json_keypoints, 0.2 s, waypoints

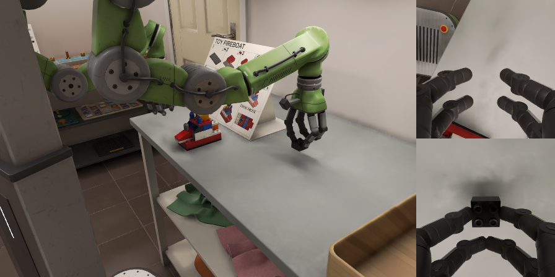R 459 -386 61, 0 0 -100, 36 93 0, 25, tips 19 -20 146, 18 21 147, -18 5 141, -18 -5 141. L 410 116 76, 0 0 -100, 99 17 0, 30, tips 19 23 146, 18 -23 146, -18 -22 146, -18 23 146. Base. Camera -314 -684 469, 69 58 -44, 61 -79 -7
{"right": {"points": [458.6, -385.4, 180.9, 451.1, -406.6, 60.9, 467.2, -364.7, 60.9], "thumb": [18.7, -19.8, 146.3], "index": [18.4, 21.2, 146.7], "middle": [-18.4, 5.4, 141.1], "ring": [-18.4, -4.9, 141.3]}, "left": {"points": [409.4, 115.6, 195.9, 434.5, 120.0, 75.9, 384.7, 111.3, 75.9], "thumb": [18.8, 23.2, 146.4], "index": [18.4, -23.2, 146.2], "middle": [-18.4, -22.4, 146.2], "ring": [-18.4, 22.7, 146.3]}, "base": [0.0, 0.0, 0.000]}

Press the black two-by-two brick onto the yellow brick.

{"right": {"points": [458.4, -381.2, 185.2, 453.5, -395.4, 65.2, 464.3, -367.2, 65.3], "thumb": [18.7, 6.7, 134.4], "index": [18.4, -16.0, 128.0], "middle": [-18.4, -12.6, 130.4], "ring": [-18.4, 13.1, 130.6]}, "left": {"points": [409.6, 115.5, 195.8, 434.5, 119.9, 75.9, 384.9, 111.3, 75.8], "thumb": [18.1, 22.8, 146.4], "index": [18.4, -23.5, 146.3], "middle": [-18.4, -22.0, 146.2], "ring": [-18.4, 22.0, 146.1]}, "base": [0.0, 0.2, 0.000]}
